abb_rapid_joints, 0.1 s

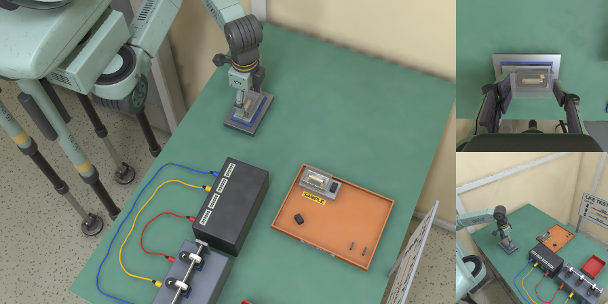R joints -95 104 65 130 62 99 140, 515 140 76, 0 0 -100, -2 -100 0, 67. Torso joints 576. Base. Camera 870 -547 1118, -27 43 -86, 90 43 -7
MoveAbsJ [-94.9,104.0,64.6,130.1,62.4,99.4,140.4], vmax, fine, tool0;
g_MoveTo 67.0;
Set_torso [576.4];
Set_base [0.0,0.0,0.0];

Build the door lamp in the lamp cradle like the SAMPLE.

MoveAbsJ [-94.8,103.7,65.2,130.6,63.0,99.0,140.1], vmax, fine, tool0;
g_MoveTo 59.7;
Set_base [-0.1,0.0,0.0];
